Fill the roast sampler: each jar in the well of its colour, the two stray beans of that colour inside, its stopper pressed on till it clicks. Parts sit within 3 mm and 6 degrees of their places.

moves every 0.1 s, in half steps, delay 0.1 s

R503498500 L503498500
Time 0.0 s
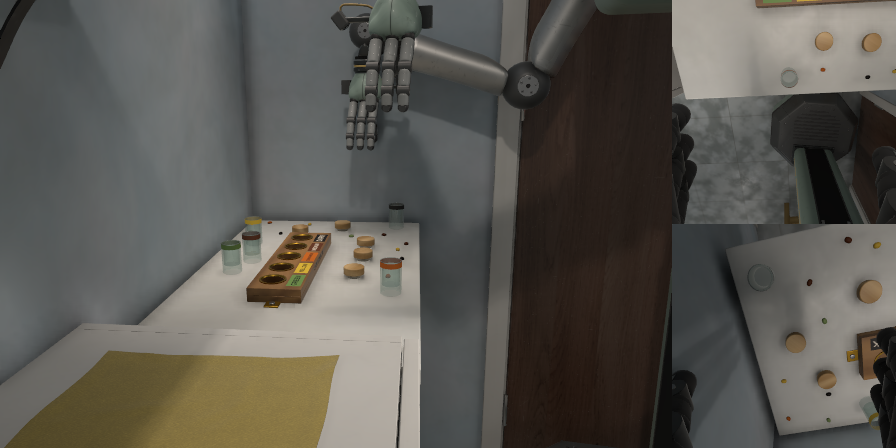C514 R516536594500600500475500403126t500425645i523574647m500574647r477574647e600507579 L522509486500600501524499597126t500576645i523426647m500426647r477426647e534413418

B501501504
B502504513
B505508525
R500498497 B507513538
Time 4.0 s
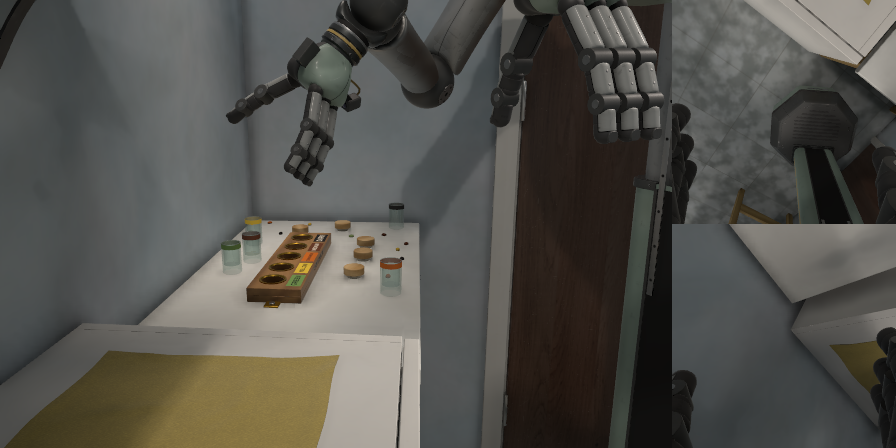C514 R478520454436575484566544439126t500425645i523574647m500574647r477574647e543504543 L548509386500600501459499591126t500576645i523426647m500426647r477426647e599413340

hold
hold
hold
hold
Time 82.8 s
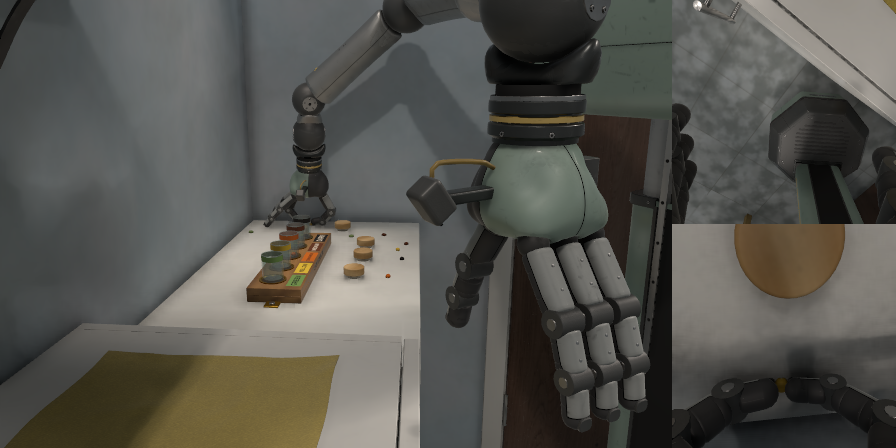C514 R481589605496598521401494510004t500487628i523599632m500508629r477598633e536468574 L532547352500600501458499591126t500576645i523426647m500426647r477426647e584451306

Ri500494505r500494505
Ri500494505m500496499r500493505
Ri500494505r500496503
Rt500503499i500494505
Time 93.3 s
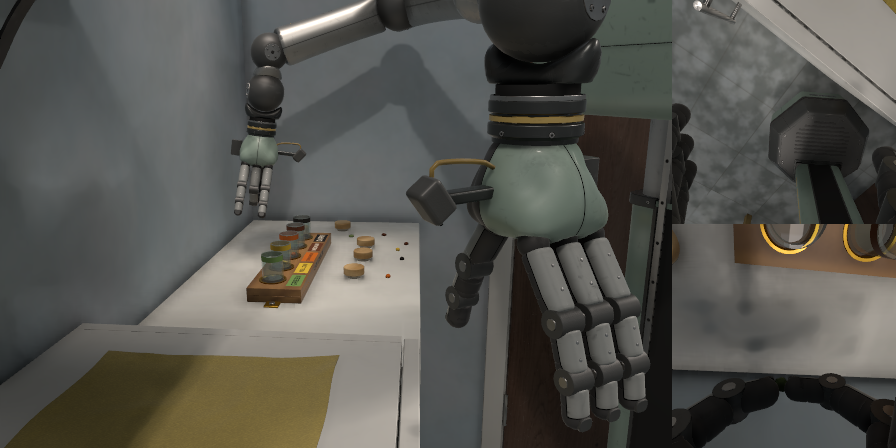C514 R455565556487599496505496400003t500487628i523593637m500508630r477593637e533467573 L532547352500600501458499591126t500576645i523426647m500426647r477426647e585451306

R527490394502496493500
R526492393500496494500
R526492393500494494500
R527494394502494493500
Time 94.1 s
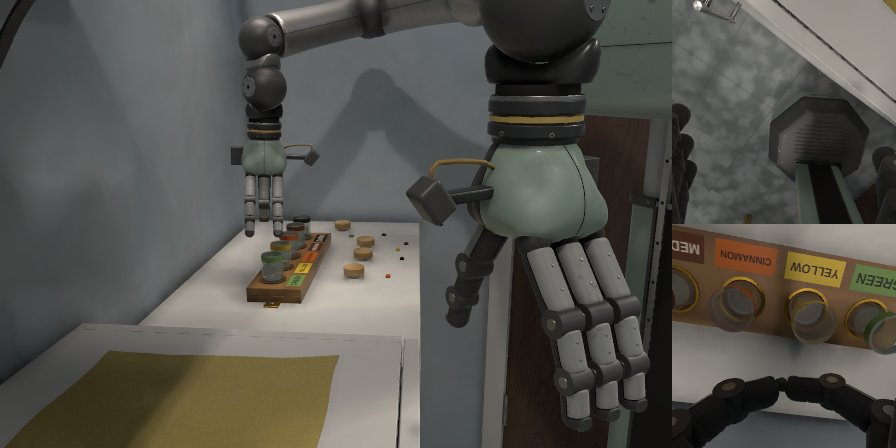C514 R467563509496600498513499401003t500487628i523593637m500508630r477592637e516471563 L532547352500600501458499591126t500576645i523426647m500426647r477426647e584451306

R523520408500496494500e439516442
R517528437502498496500e456516456
R509532468502498499500
R505520490
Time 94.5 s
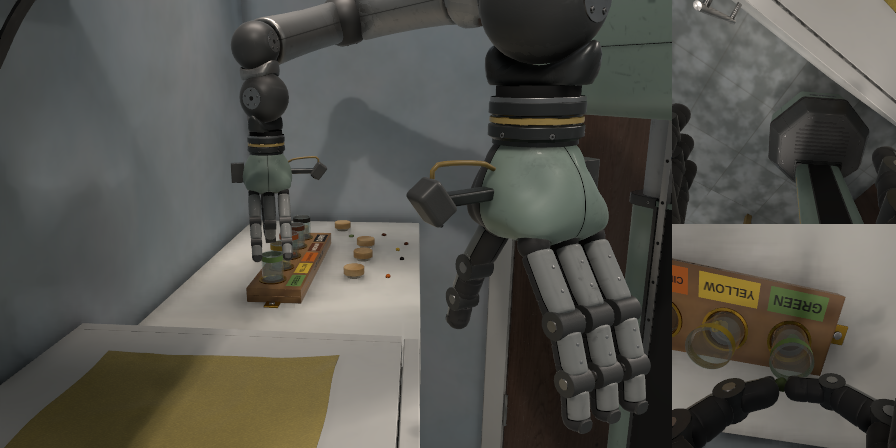C514 R471567491499600500516500401003t500487628i523593637m500508630r477592637e504475552 L532547352500600501458499591126t500576645i523426647m500426647r477426647e585451306

R504506499
hold
hold
R500500500t500501499m500499500
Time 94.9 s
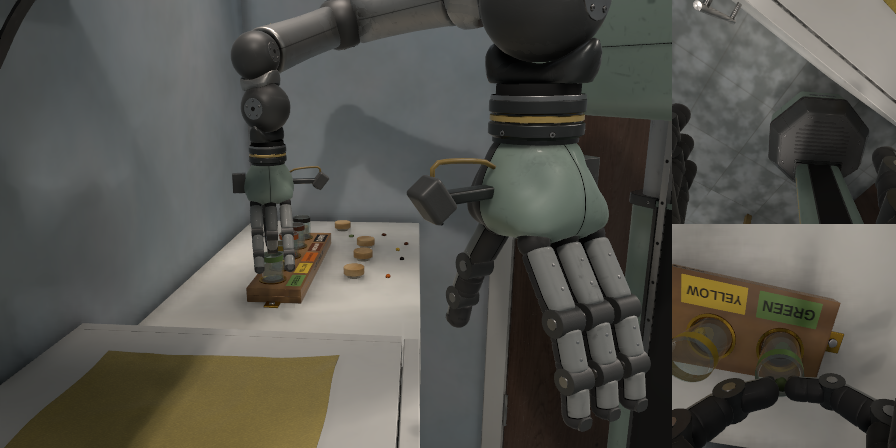C514 R472570489500600500516500401003t500487628i523593637m500508630r477592637e503476551 L532547352500600501458499591126t500576645i523426647m500426647r477426647e585451306

R500502500i500501499
Rt500499500i500501500m500501500
hold
Rt500498500
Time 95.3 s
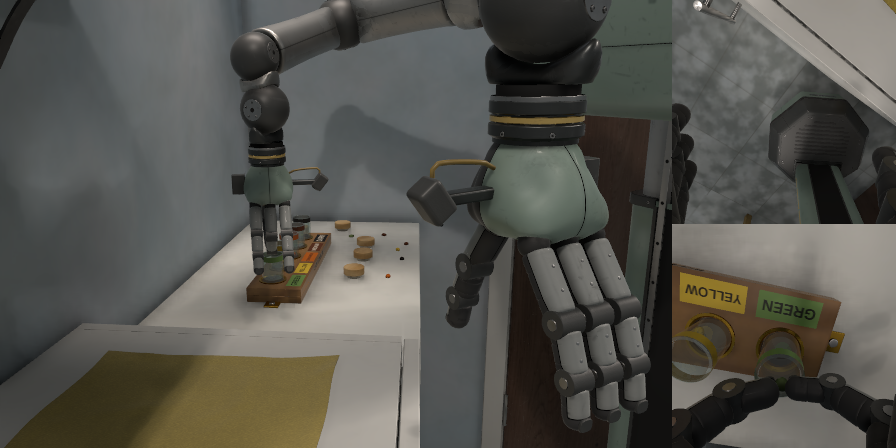C514 R471570489500600500516500401003t500487628i523591638m500508631r477592637e503476551 L532547352500600501458499591126t500576645i523426647m500426647r477426647e585451306

R503496500t500496500i500505496m500506500r500504497
R503484500t500494500i500507494m500507500r500507494
R502470499t500496501i500507494m500506500r500508494
R502464499i500506495r500506495e496478498
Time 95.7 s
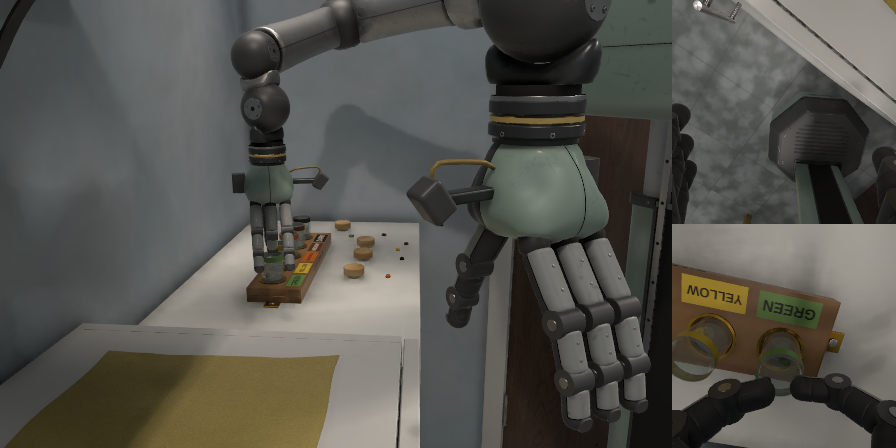C514 R471569489499600500516500401011t500484628i523596635m500513630r477596635e503476551 L532547352500600501458499591126t500576645i523426647m500426647r477426647e585451306

R504466499r500504497e495474497
R502476499m500501500e496482498
Ri500501499r500502498
hold
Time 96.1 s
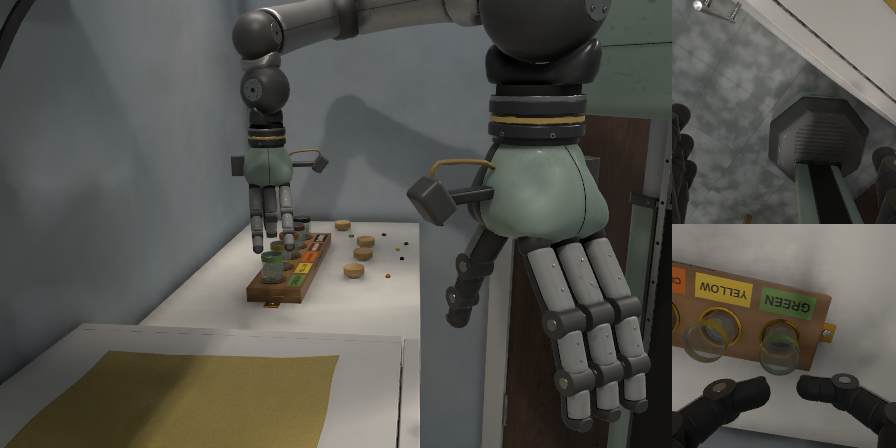C514 R471563489499600500516500401017t500482629i523602630m500516631r477601631e503471551 L532547352500600501458499591126t500576645i523426647m500426647r477426647e585451306

hold
Rr500503498
hold
R503500500r500502498
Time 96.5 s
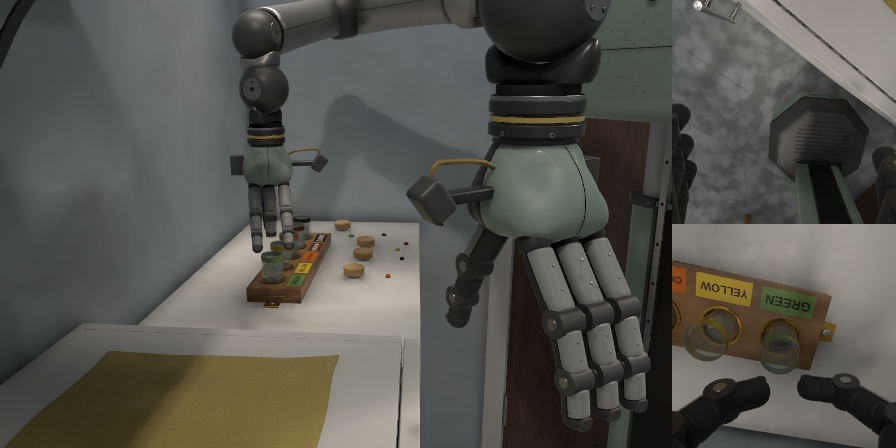C514 R471563489499600500516500401017t500482629i523602629m500516631r477601631e503471551 L532547352500600501458499591126t500576645i523426647m500426647r477426647e585451306

hold
hold
R503498500
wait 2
R503494500e497498497 L503496500e496492501
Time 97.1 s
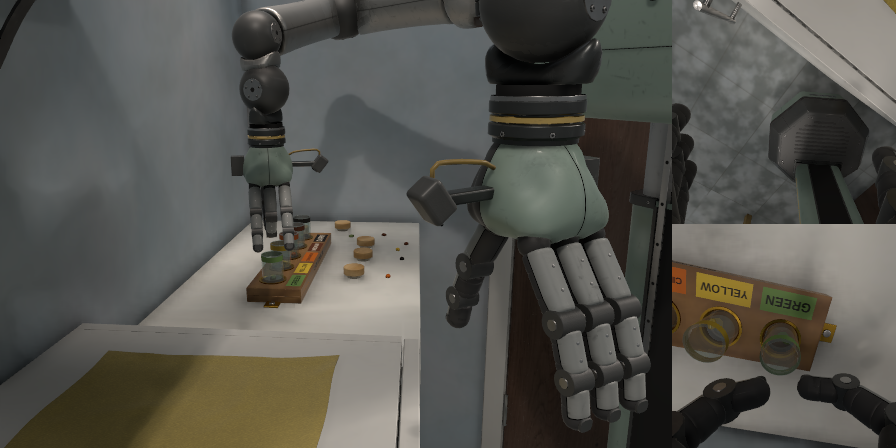C514 R471563489499600500516500401017t500482629i523602629m500516631r477603629e503472551 L532547352500600501458499591126t500576645i523426647m500426647r477426647e585451306

R503484500e497488497 L503484500e496482501
R503470500e497472497 L503470500e496470501
R503458500e497460497 L503460500e498460501
R503448500e499458498 L503448500e501456502
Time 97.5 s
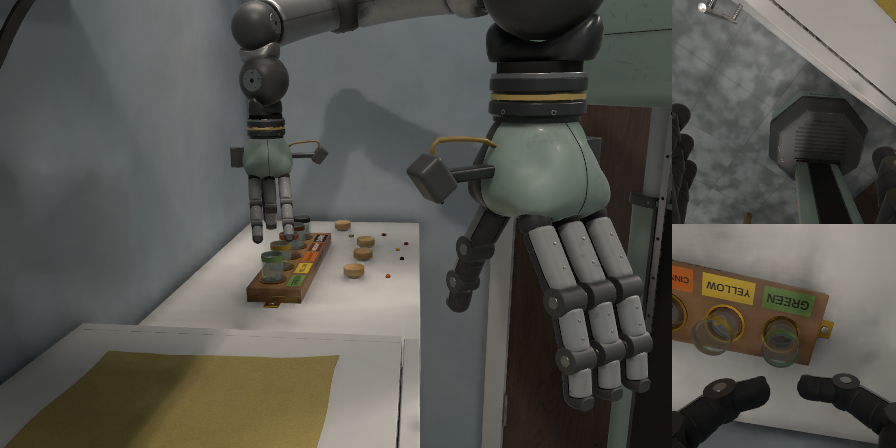C514 R471558489499600500516500401017t500482629i523602629m500516631r477603629e503468551 L532543352500600501458499591126t500576645i523426647m500426647r477426647e585447306

R503454500e499464498 L503454500e500462500
R502456499e497462497 L502458499e497462500
R502456499e497458497 L502456499e497458500
R502454499e497456497 L503454500e498456501
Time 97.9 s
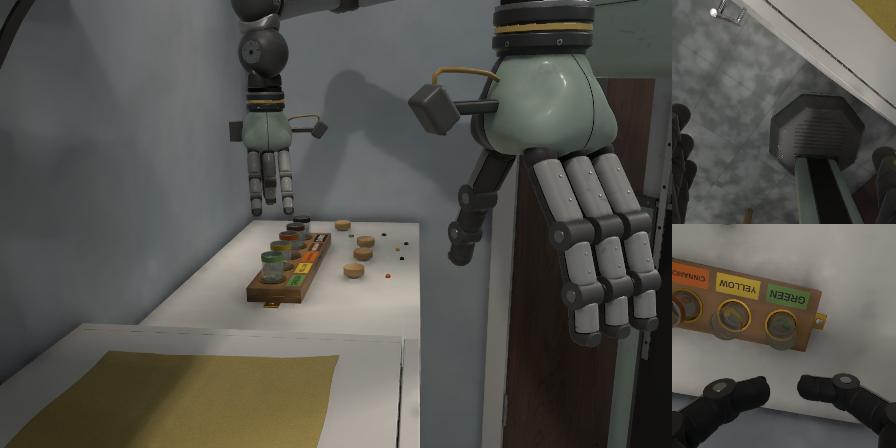C514 R471548489499600500516500401017t500482629i523603629m500516631r477603629e503460552 L532532352500600501458499591126t500576645i523426647m500426647r477426647e585438306

R503460500e497460497 L503462500e496462501
R503458500e497460497 L503460500e496462501
R503456500e497458497 L503458500e496458501
R503458500e497456497 L503458500e496458501
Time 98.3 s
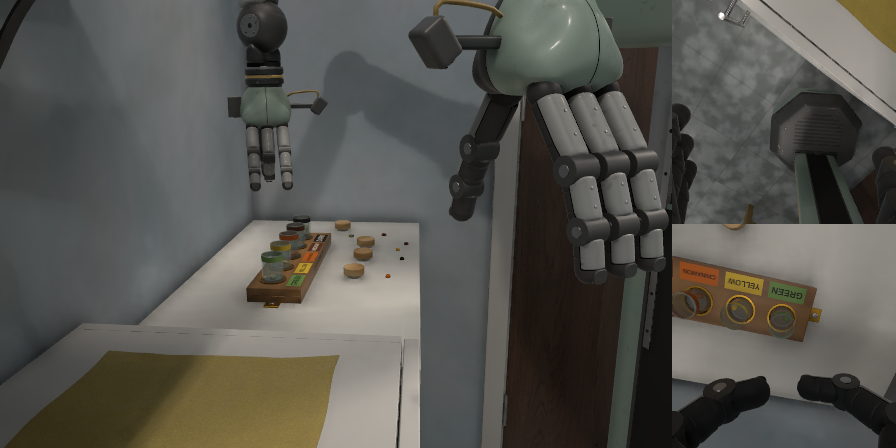C514 R471539489499600500516500401017t500482629i523603629m500516631r477603629e503450552 L532523352500600501458499591126t500576645i523426647m500426647r477426647e585429306

R503464500e496458495 L503464500e496460501
R502476499e496470495 L502476499e496472501
L502490499
hold
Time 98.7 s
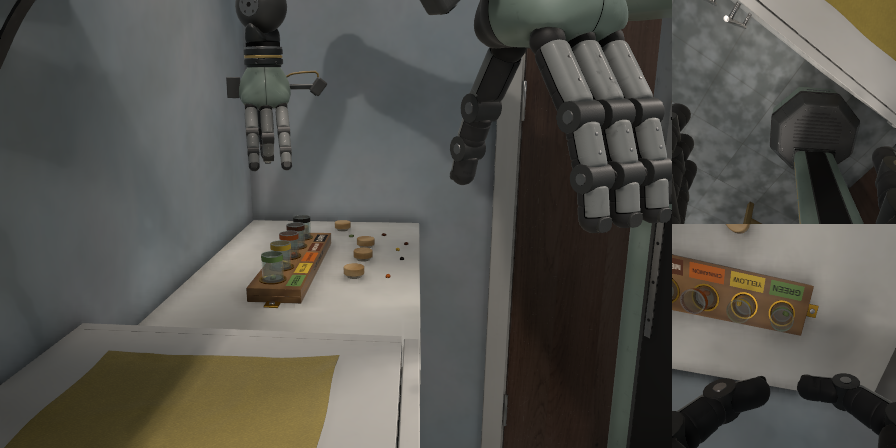C514 R472533489499600500516500401017t500482629i523603629m500516631r477603629e503442551 L532517352500600501458499591126t500576645i523426647m500426647r477426647e585421306

hold
hold
hold
R519498507499496498500
R539498514499490498500 L503498500
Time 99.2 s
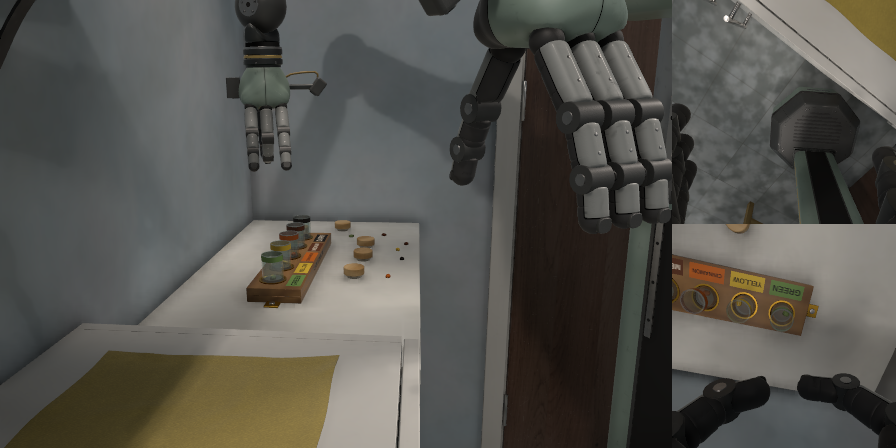C514 R471533489499600500516500401017t500482629i523603629m500516631r477603629e503441551 L532517352500600501458499591126t500576645i523426647m500426647r477426647e585421306

R562502523498484501500
R582506530498480501500
R591514534499476498500
R593522536499474498500
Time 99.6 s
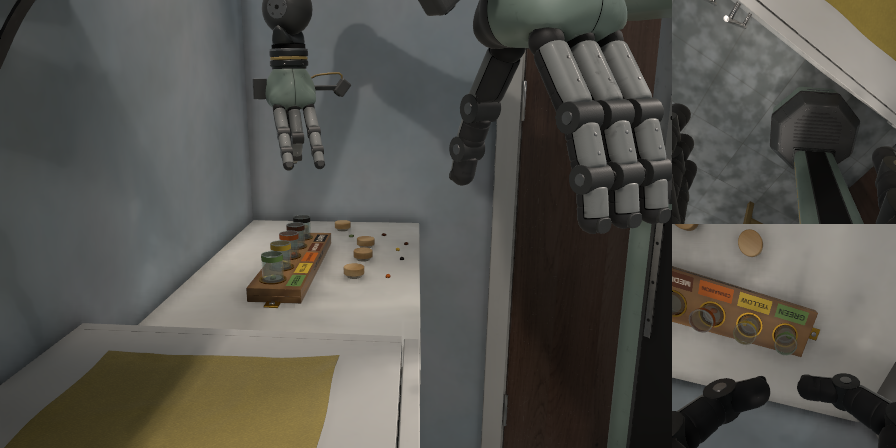C514 R483534494500600499527499404017t500482629i523603629m500516631r477603629e510441559 L532517352500600501458499591126t500576645i523426647m500426647r477426647e585421306

R590532533499474498500
R586542531499474498500
R579552529499476498500
R575564528497476500500
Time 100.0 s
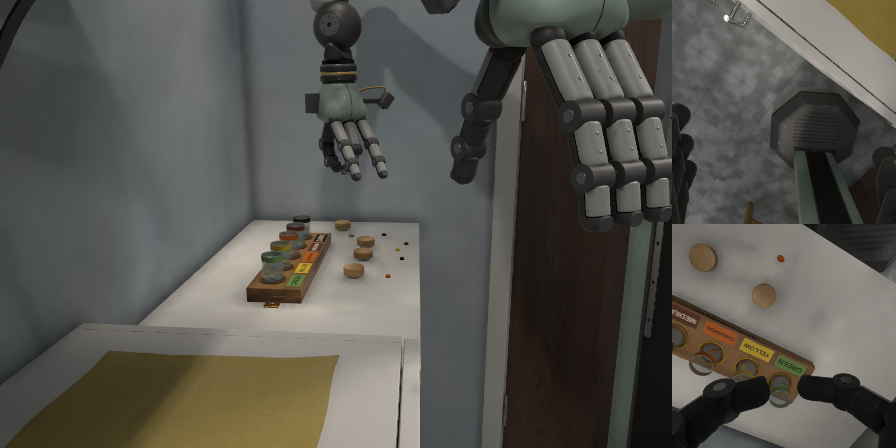C514 R503541501501600498545498411017t500482629i523603629m500516631r477603629e522441567 L532517352500600501458499591126t500576645i523426647m500426647r477426647e585421306

R562574523497474500500
R552582521499474498500
R540588515499474498500
R530592511499474498500
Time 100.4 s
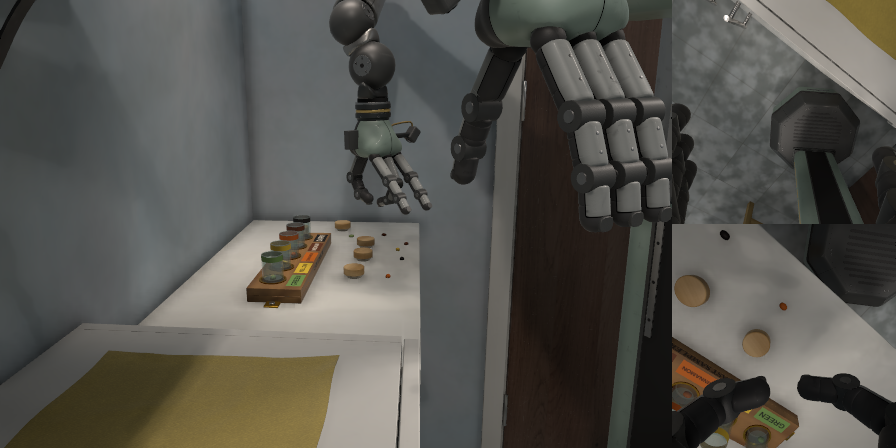C514 R516557506502600498562497421017t500482629i523603629m500516631r477603629e525443569 L532517352500600501458499591126t500576645i523426647m500426647r477426647e584421306

R522592507497476500500
R515586505497478500500e465540469
R508568503499482498500e465530472
R503544500497488500500
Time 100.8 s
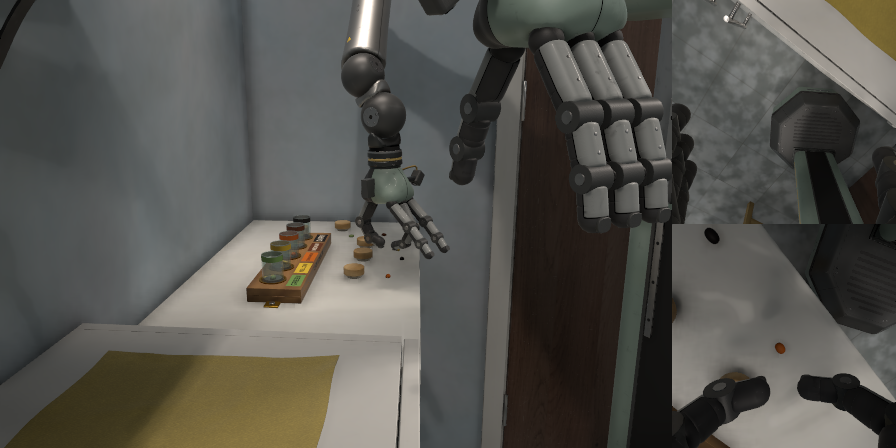C514 R521578508504600497575495434017t500482629i523603629m500516631r477603629e519451564 L532517352500600501458499591126t500576645i523426647m500426647r477426647e584421306

R503522500500494500500
R503504500500498500500
hold
hold
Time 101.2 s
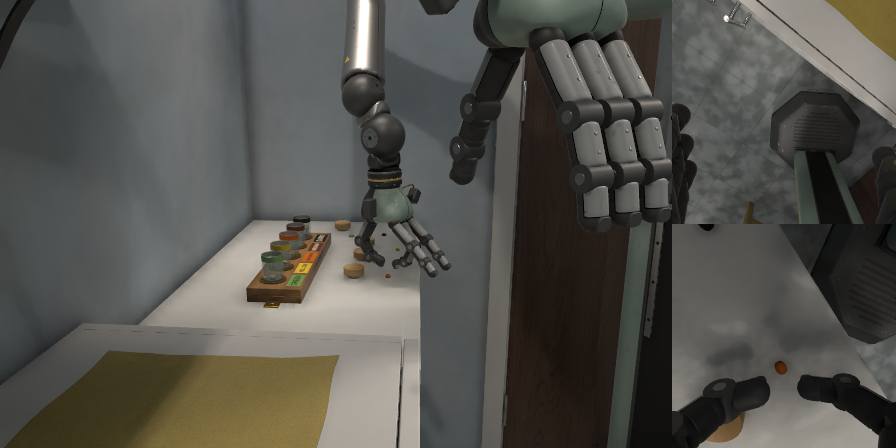C514 R521584508504600497579495438017t500482629i523603629m500516631r477603629e516454561 L532517352500600501458499591126t500576645i523426647m500426647r477426647e584421306

R503508500
R501516502
R501520502
R503520500
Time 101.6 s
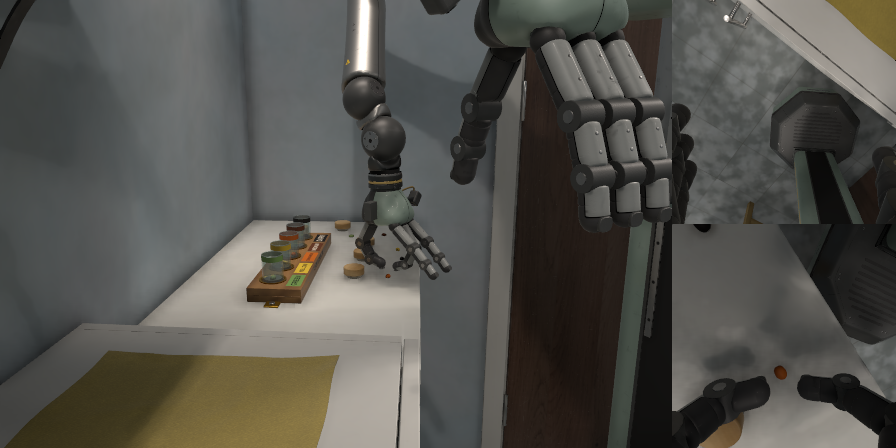C514 R521586508504600496578494438017t500482629i523603629m500516631r477603629e516455560 L532517352500600501458499591126t500576645i523426647m500426647r477426647e584421306

R503516500
R501510502
hold
hold
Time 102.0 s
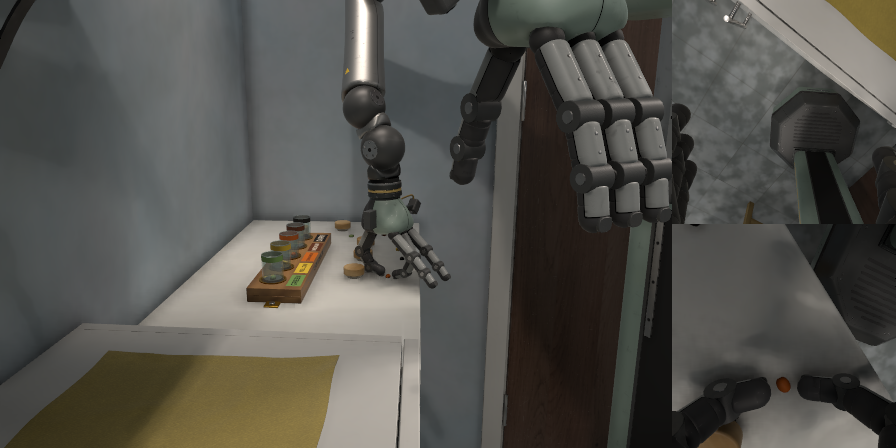C514 R521589509504600497578495438016t500482628i523603629m500516631r477603629e514457559 L532517352500600501458499591126t500576645i523426647m500426647r477426647e584421306

Rt500500501m500498500
Rt500504501m500495500
hold
Rm500495500
Rt500503501
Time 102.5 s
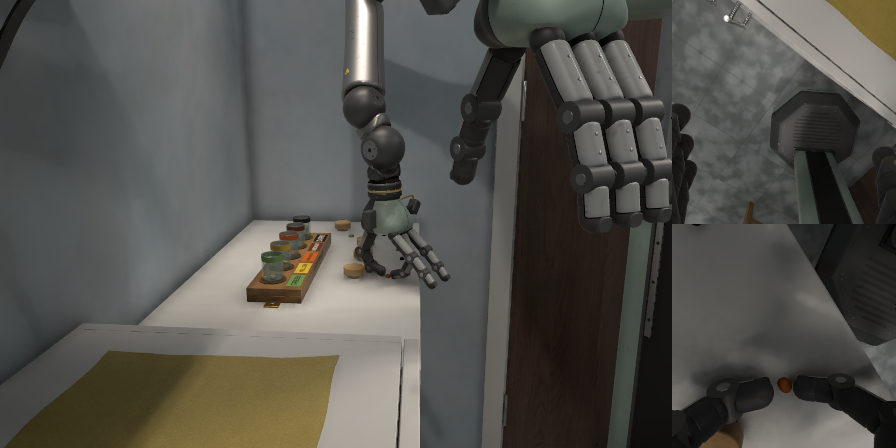C514 R521589509504600497578495438010t500485628i523603629m500513631r477603629e514457559 L532517352500600501458499591126t500576645i523426647m500426647r477426647e584421306

Rt500503501
Rt500499500m500498499r500499501
Rt500501499i500495504m500495497r500495505
Rt500501499i500494505m500494497r500494505
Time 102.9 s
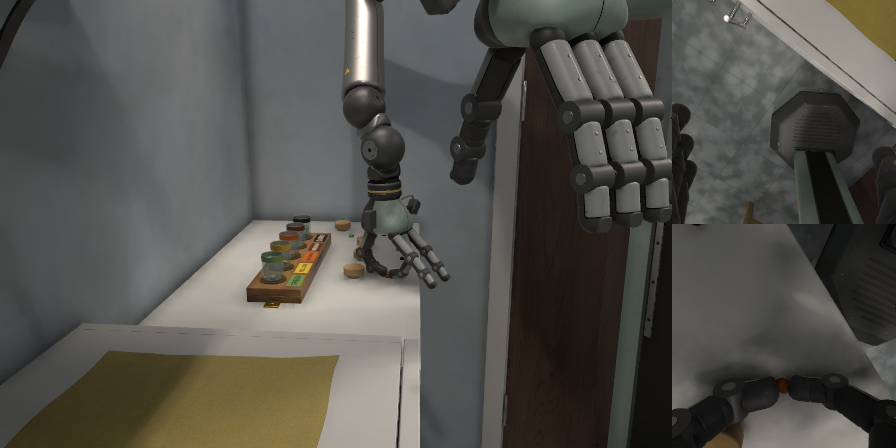C514 R521589509504600497578495438004t500487628i523602629m500509630r477603629e514457559 L532517352500600501458499591126t500576645i523426647m500426647r477426647e584421306

Ri500494505m500496498r500494505
Ri500494505r500494505
Rt500502500i500494505r500494505
Ri500493505r500493505
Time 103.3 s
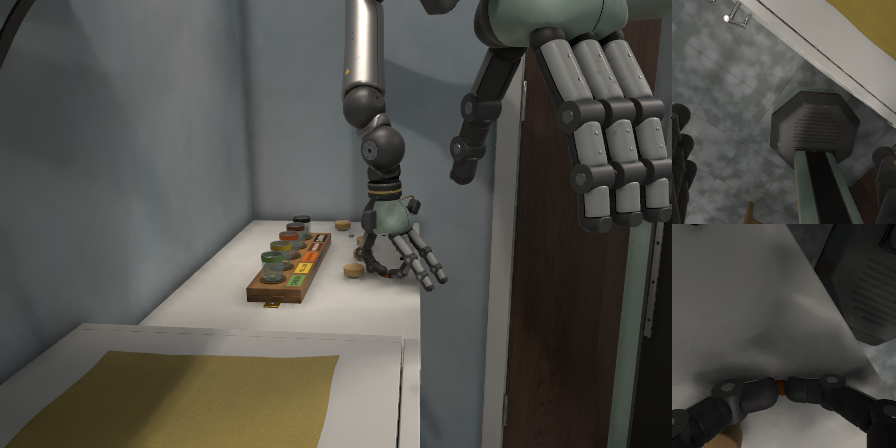C514 R521589509504600497578494438003t500487627i523596635m500508629r477596635e514457559 L532517352500600501458499591126t500576645i523426647m500426647r477426647e584421306

Ri500494504r500497502
hold
Ri500496502m500496499r500498501
R503496500m500497499r500498501
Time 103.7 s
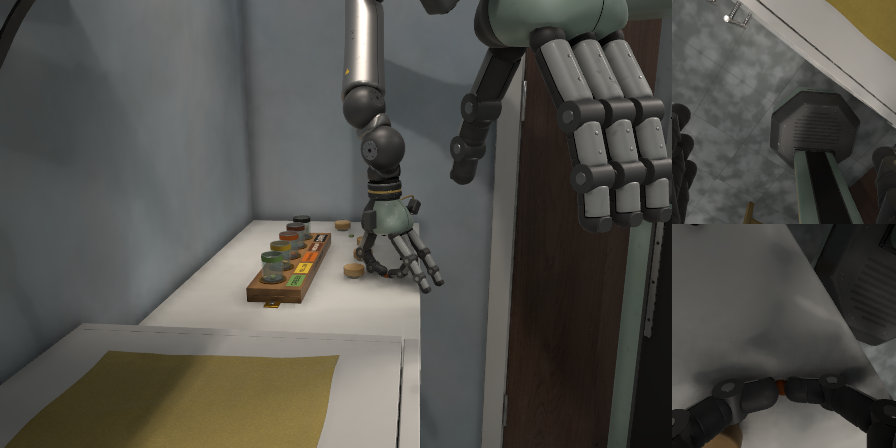C514 R521589509504600497578494438003t500487628i523589640m500508629r477591638e514457559 L532517352500600501458499591126t500576645i523426647m500426647r477426647e584421306

R503490500t500501500
R502486499i500501500m500498499r500499500
R502486499i500502499
Ri500503498r500501499
